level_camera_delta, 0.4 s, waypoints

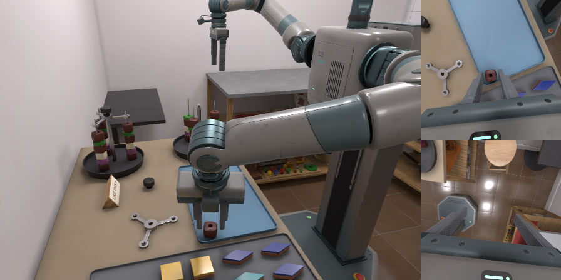R 37 260 1331, 0 100 0, -25 0 97, 128. L 4 455 487, 1 95 33, 100 0 -2, 40. Base. Camera 496, 0 44 90, 100 -1 0

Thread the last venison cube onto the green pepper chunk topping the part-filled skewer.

R500500500500500500500 L500512501 B500500500
